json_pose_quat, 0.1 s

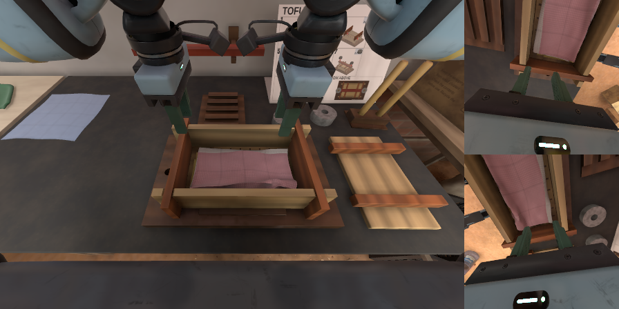R 471 -104 179, -1 0 -100, 100 -3 -1, 44. L 479 100 178, -1 -1 -100, -100 4 1, 42. Base. Head 0 55. Camera 227 -1 407, 57 0 -82, 0 -100 0
{"right": {"position": [0.471, -0.104, 0.179], "rotation": [0.004, -0.718, -0.696, 0.003], "gripper": 0.044}, "left": {"position": [0.479, 0.100, 0.178], "rotation": [0.005, 0.694, -0.720, 0.000], "gripper": 0.042}, "base": [0.000, 0.000, 0.000], "head": [-0.001, 0.959]}

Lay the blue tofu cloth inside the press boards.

{"base": [0.001, 0.005, 0.000]}
